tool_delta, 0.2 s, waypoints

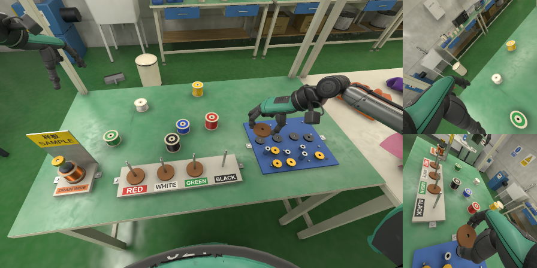R 211 440 382, 0 100 0, -86 0 50, 52, tips 15 17 124, 24 84 126, 6 83 125, -10 42 56, -22 42 51. L -400 301 479, 1 100 1, -16 1 -99, 96, tips 15 12 123, 24 -105 124, 6 -106 125, -10 -40 66, -21 -39 60. Base. Head -8 49. Camera 569, 0 78 63, 100 -1 0

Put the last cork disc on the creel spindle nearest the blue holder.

R553530489499500484485t501513498i500496500m500491499r499500499l500500500 L500500500t500500500i499500500r500500500l500500500 B500500500 E499500
